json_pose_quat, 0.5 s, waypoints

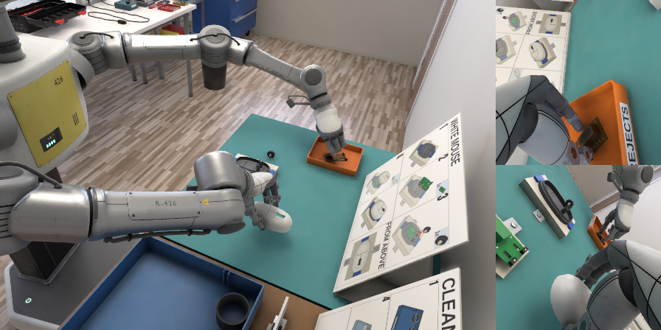R 725 -97 58, 39 -2 -92, 20 98 7, 52, tips 13 16 134, 26 83 135, 7 84 135, -11 46 60. L 875 241 26, 41 10 -91, -32 95 -4, 12, tips 15 -31 134, 17 -71 136, 7 -46 77, -11 -45 68. Base. Camera 782 -653 661, -15 76 -64, 97 23 5
{"right": {"position": [0.725, -0.097, 0.058], "rotation": [0.196, 0.105, 0.975, 0.013], "gripper": 0.052, "thumb": [0.013, 0.016, 0.134], "index": [0.026, 0.083, 0.135], "middle": [0.007, 0.084, 0.135], "ring": [-0.011, 0.046, 0.060]}, "left": {"position": [0.875, 0.241, 0.026], "rotation": [0.215, -0.162, 0.963, 0.015], "gripper": 0.012, "thumb": [0.015, -0.031, 0.134], "index": [0.017, -0.071, 0.136], "middle": [0.007, -0.046, 0.077], "ring": [-0.011, -0.045, 0.068]}, "base": [0.000, 0.000, 0.000]}

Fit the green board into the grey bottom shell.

{"right": {"position": [0.725, -0.097, 0.059], "gripper": 0.036, "thumb": [0.013, 0.039, 0.130], "index": [0.025, 0.073, 0.134], "middle": [0.006, 0.074, 0.133]}, "left": {"position": [0.861, 0.226, 0.058], "rotation": [0.211, -0.154, 0.965, 0.013], "gripper": 0.013, "thumb": [0.015, -0.030, 0.134], "index": [0.016, -0.071, 0.136], "middle": [0.007, -0.047, 0.080], "ring": [-0.011, -0.044, 0.071]}}
